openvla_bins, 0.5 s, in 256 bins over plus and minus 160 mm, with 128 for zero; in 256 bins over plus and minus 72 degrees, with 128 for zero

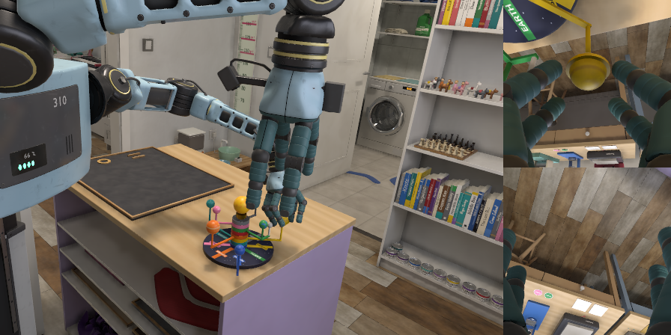R 39 15 492, -9 93 35, 29 -31 90, 112, tips 19 -66 131, 19 66 131, -19 66 131, -19 -66 131. L 94 142 1104, 13 99 1, 85 -11 51, 40, tips 18 28 131, 19 -28 132, -19 -28 131, -19 28 131. Base. Camera 1400, 9 -93 -35

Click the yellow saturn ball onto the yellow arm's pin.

128 128 128 128 128 128 255 128 128 128 128 128 128 128 128 128 128 128 128 128 128 128 128 128 128 36 128 121 126 128 137 125 128 136 126 128 120 126 128 128 128
